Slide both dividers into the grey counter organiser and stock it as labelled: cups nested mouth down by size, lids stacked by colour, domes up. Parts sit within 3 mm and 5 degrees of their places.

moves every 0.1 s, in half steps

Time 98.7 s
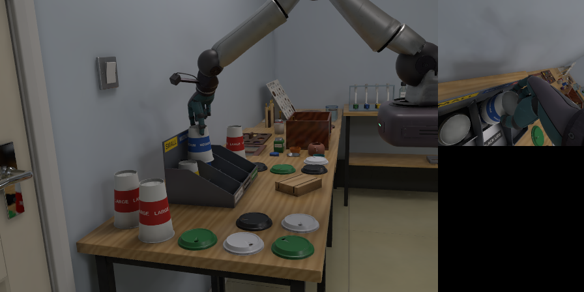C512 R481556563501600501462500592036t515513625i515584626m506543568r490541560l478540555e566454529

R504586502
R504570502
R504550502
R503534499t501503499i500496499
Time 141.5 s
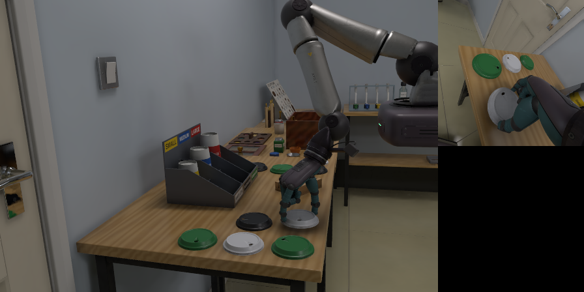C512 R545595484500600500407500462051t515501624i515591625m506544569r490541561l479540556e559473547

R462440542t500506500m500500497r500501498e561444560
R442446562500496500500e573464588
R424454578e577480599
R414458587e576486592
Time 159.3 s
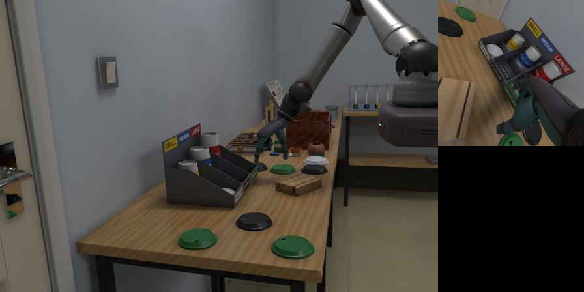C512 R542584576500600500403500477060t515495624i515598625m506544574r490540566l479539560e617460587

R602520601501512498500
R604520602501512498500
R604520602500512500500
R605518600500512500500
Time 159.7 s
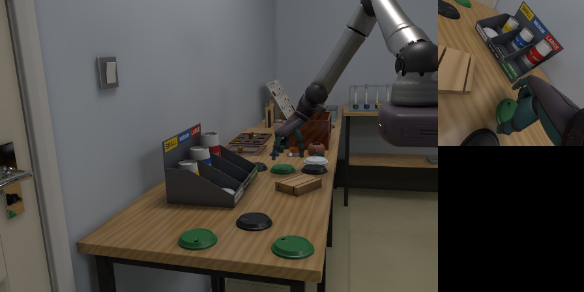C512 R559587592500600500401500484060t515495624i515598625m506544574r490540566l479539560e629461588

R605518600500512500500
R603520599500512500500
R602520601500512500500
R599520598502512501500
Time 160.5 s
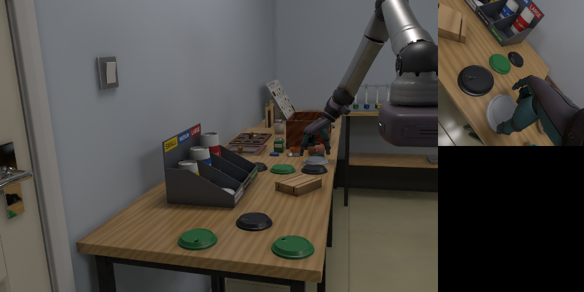C512 R588593621500600500400500495060t515495624i515598625m506544574r490540566l479539560e642465591

R522510520500504500500
R509508508
R502506501
hold
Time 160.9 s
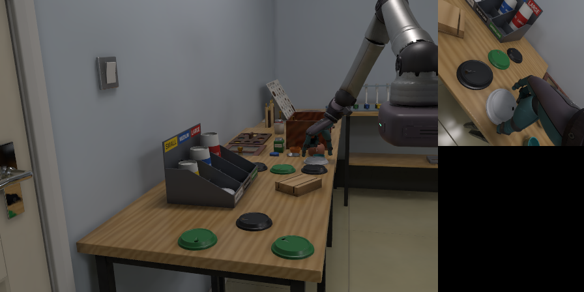C512 R590595623500600500400500497060t515495624i515598625m506544574r490540566l479539560e643467591

hold
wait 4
R500498496
hold
R500498496
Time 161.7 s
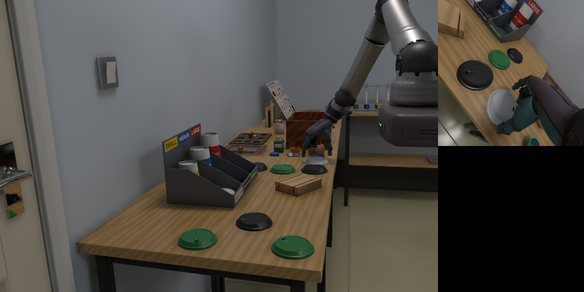C512 R590595623500600500400500497060t515495624i515598625m506544574r490540566l479539560e643467591

R500498496
hold
hold
hold
R498512499
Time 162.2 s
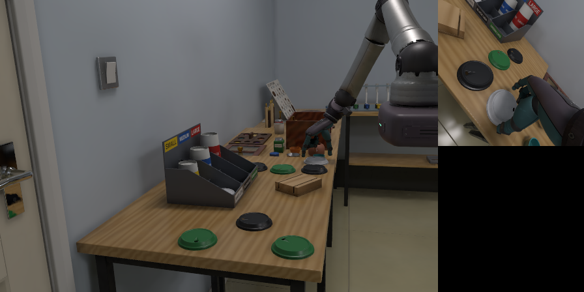C512 R590595623500600500400500497060t515495624i515598625m506544574r490540566l479539560e643467591

R498524499500498500500
R498528499
R498522499
hold
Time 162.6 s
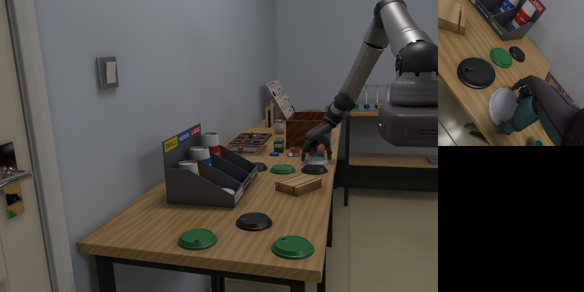C512 R589599623500600500400500496060t515495624i515598625m506544574r490540566l479539560e643470593

R501504498
hold
R501500498
Re506502501
hold
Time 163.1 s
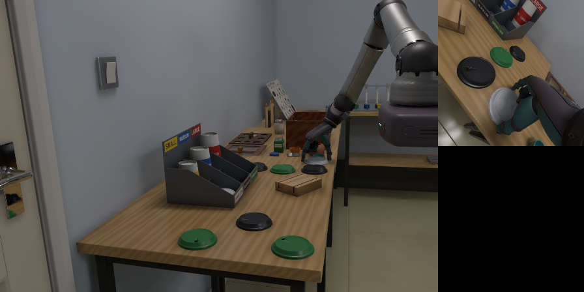C512 R589599623500600500400500496060t515495624i515598625m506544574r490540566l479539560e643471594

hold
hold
hold
Rt500506500i500494500
hold
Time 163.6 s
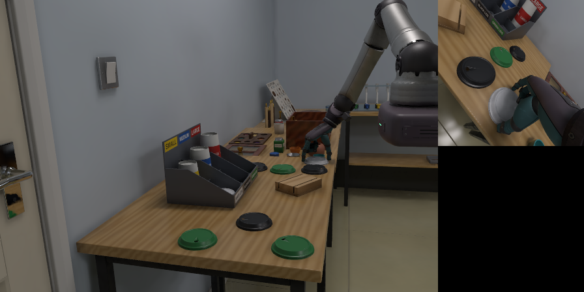C512 R589599623500600500400500496055t515499624i515594625m506544574r490540566l479539560e643471594

Rt500506500i500495500
Rt500506500i500494500
Rt500504501i500496501
Rt500506501i501493501m500500497r500500497l500500498
R500490496l501500497
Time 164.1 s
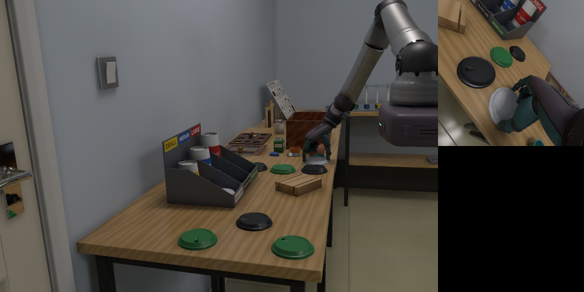C512 R589599623500600500400500496051t515501625i515592625m506544573r490540566l478539559e643471594

R500472496500498500500t500507500m500500497r500500497
R492454488500496500500m500500497r500500497l501501497
R477440477500494500500m500500497r500500497
R458442456500492500500e480450471
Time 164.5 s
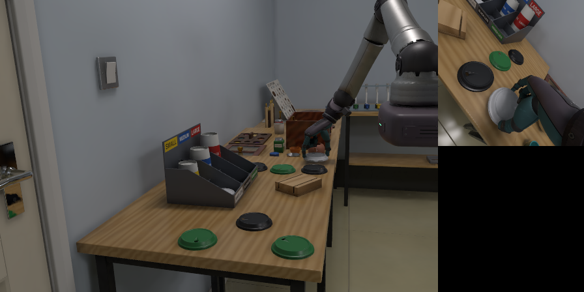C512 R588594622500600500400500494051t515502624i515591626m506544569r490540561l479540555e642466591

R438454436500490500500i500494500m500500497r500501498l500501498e475458476
R422468418500490500500e471468481
R412478407500490500500e463474486
R406480400500488500500e457480488
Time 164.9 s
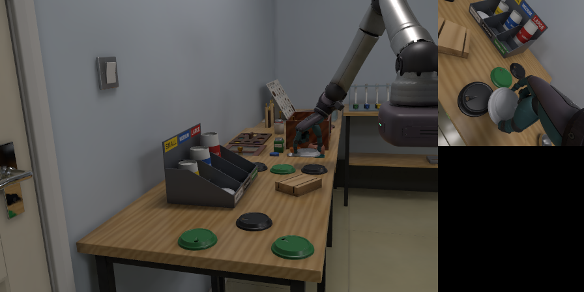C512 R577587611500600500401500489051t515502624i515591625m506544566r491541559l479541553e637460588

R404480399500488500500t502506501r499501499e455482489
R404480399500488500500e452486490
R404480399500488500500
R405480397500488500500
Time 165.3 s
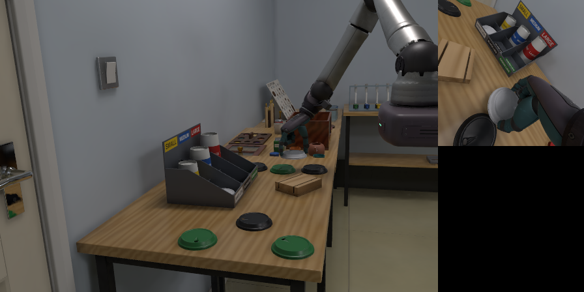C512 R561584595500600500402500482051t516501625i515591625m506544566r490542559l479541553e629457586

R405482397500488500500
R406482400499490502500
R406480400499490502500
R406480400501488503500t499506500e428496480
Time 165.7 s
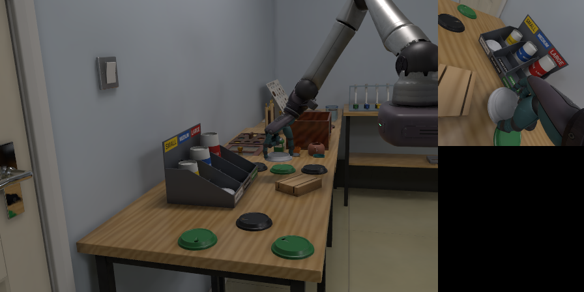C512 R545582579500600500403500476051t516501625i515591625m506544566r490542559l479541553e618456583

R404480399502488501500e421494472
R404480399500488500500e415494465
R404480399500488500500
R404480399499488502500
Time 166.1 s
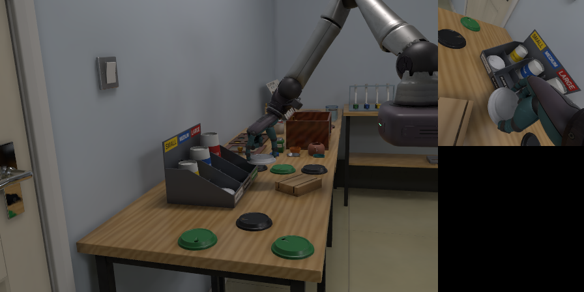C512 R529578563500600500405500469051t515501624i515591625m506544566r490542559l479541553e604454578

R407480398499488502500
R406480400499490502500
R406480400500490500500
R409486404502490501500e412496411
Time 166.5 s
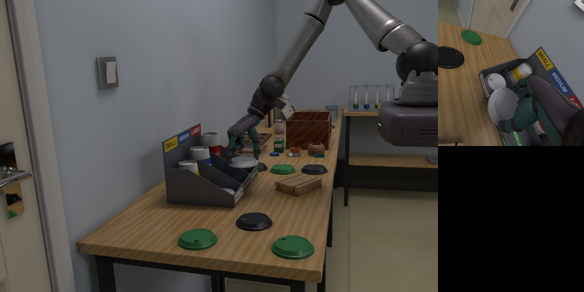C512 R513576547500600500407500463051t515501624i515591625m506544566r490542559l479541553e589452566

R415494410502490501500e420506419
R432504427502490501500e434516441
R449512447
R467514466499496502500
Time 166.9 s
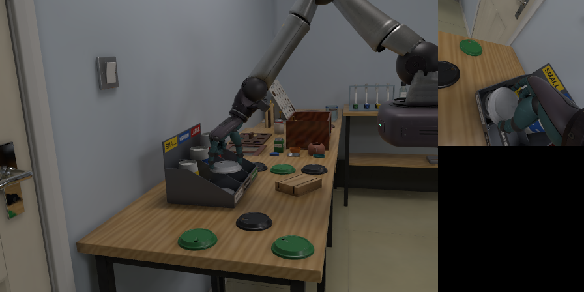C512 R500576534500600501409500458051t515501624i515591625m506544566r490542559l479541553e577454555

R480510480499498502500
R492506488
hold
R501500498
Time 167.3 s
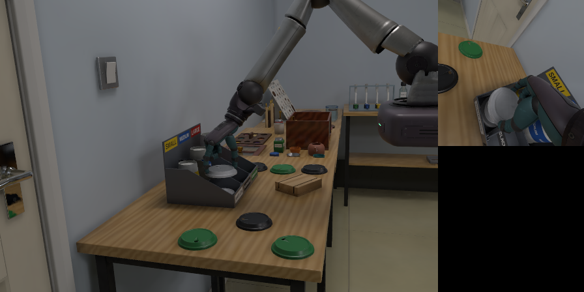C512 R498577531500600500409500457051t515501624i515591625m506544566r490542559l479541553e574456554

R502498501500500500500
hold
R502498501t501507501
hold
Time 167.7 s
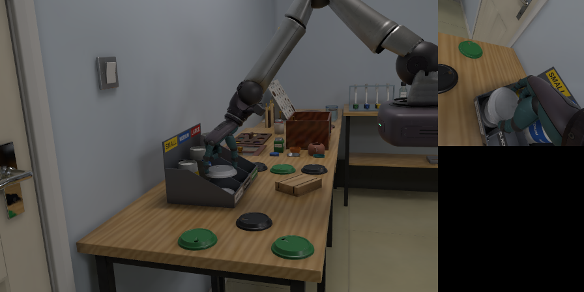C512 R498577531500600500409500457051t515501624i515591625m506544566r490542559l479541553e574456554

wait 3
R504498502
hold
R503498503
hold
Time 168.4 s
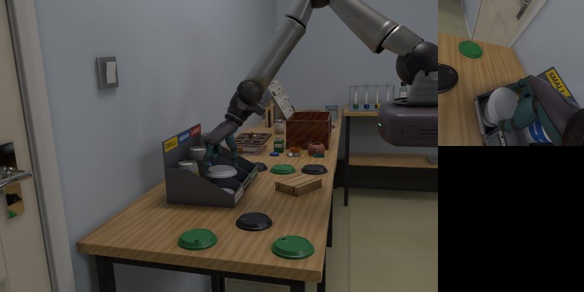C512 R498577531500600500410500457051t516502625i515591625m506544566r490542559l479541553e574456554

hold
hold
hold
R502514501
R501532503501500498500
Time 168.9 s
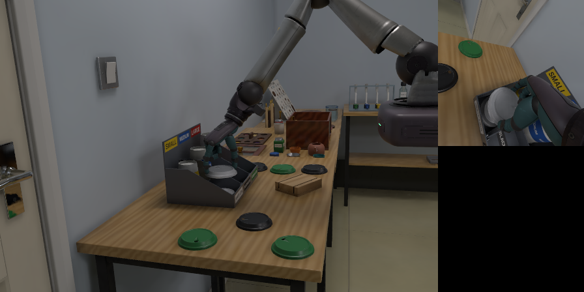C512 R498578531500600500409500457051t516502625i515591625m506544566r490542559l479541553e574456554

R501552503
R501564503
R502562501
R502552501
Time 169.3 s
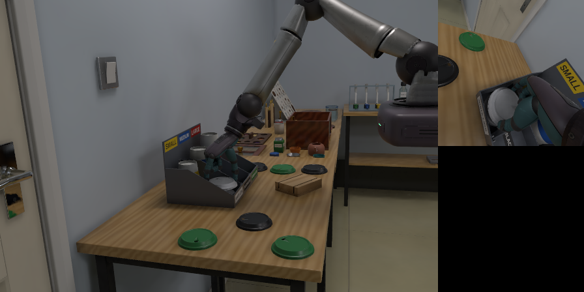C512 R498588532501600501410501457051t516502625i515591625m506544566r490542559l479541553e571464559

R502538501
R502526501
R503518499
R502512501
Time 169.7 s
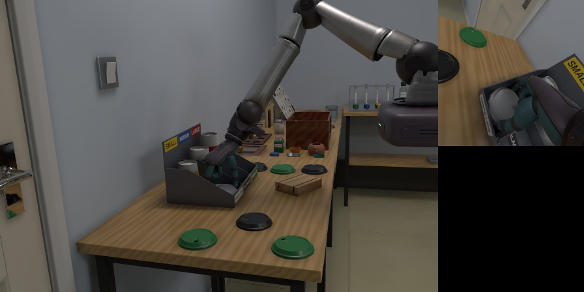C512 R498593532501600501410501457051t516502625i515591625m506544566r490542559l479541553e570469563

hold
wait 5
R501500498
R501502498
R501504498
